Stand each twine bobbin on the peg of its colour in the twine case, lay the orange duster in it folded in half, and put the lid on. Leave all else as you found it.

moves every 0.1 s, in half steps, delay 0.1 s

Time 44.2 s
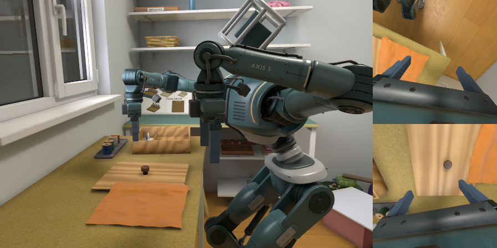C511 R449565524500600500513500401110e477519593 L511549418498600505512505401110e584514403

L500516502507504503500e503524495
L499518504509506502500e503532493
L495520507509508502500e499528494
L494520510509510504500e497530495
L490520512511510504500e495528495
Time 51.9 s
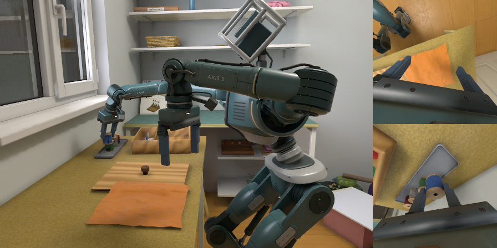C511 R406577586470593523439500420042e482526618 L494557436500600500440500420110e560513402

R548462557500472500500
R559484571500470500500
R561496572500470500500e568498593
R561500572500470498500
R563502572502470498500
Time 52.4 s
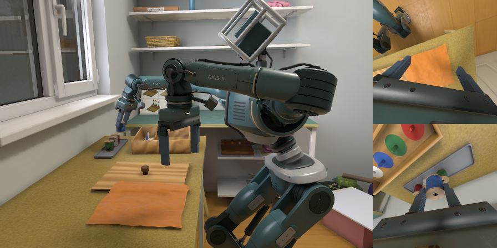C511 R420570602464592514463500407042e495522640 L494557436500600500440500420110e560513402

R563502572502470500500
R563500572500470500500
R561502572500470498500
R559508569500472498500
R547522555500478500500
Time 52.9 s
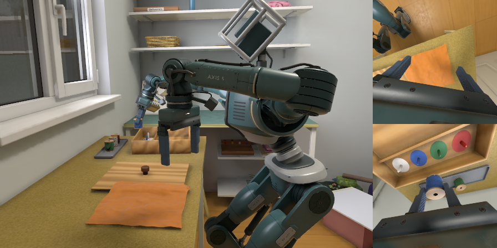C511 R438570622462593503491500400042e519527659 L494557436500600500440500420110e560513402

R535534539500486500500
R518526518
R505510505
hold
hold
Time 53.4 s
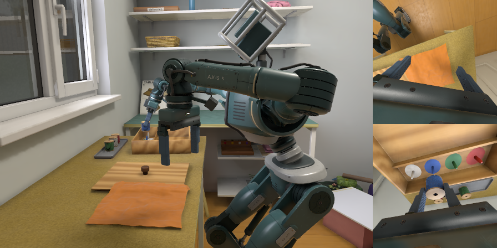C511 R444575629462593500500500400042e531530664 L494557436500600500440500420110e560513402

R502518500
R503536497
R502546498
R500546500
R500540500
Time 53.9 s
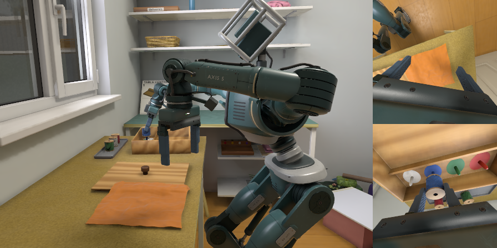C511 R445583629462593500500500400042e531531664 L494557436500600500440500420110e560513402

R500534500
R500526500
R500520500
hold
R500504500
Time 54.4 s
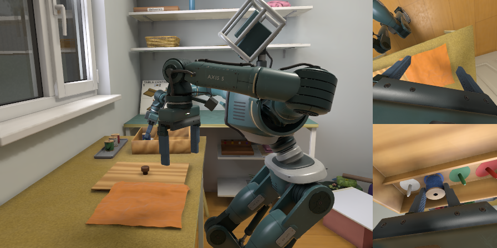C511 R445591629462593500500500400042e531532664 L494557436500600500440500420110e560513402

hold
hold
R500502500500500500510
R500502500500500500506
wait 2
R500480500
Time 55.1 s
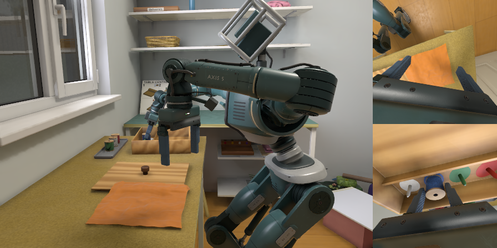C511 R445591629462593500500500400048e531532664 L494557436500600500440500420110e560513402

R500446500
R496422499500508500500
R485418497500522500500
R465434491500534498500
R443462484500538498500e429472469
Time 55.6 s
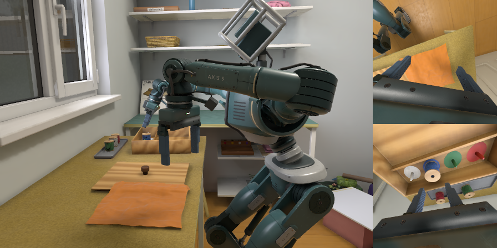C511 R442575628462593504489500401048e529530664 L494557436500600500440500420110e560513402

R427484477502536500500e417476459
R423496476502536502500e415484451
R423506476500536500500e420486446
R421506477500538500500
R422508474500538502500
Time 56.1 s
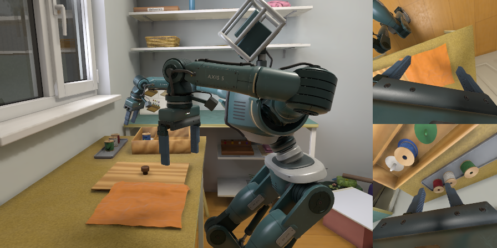C511 R422572622467593517455500411048e507525652 L494557436500600500440500420110e560513402

R422514474500536502500
R434528480500532500500
R454548486500526500500
R474548492500516502500
R489526498500508502500
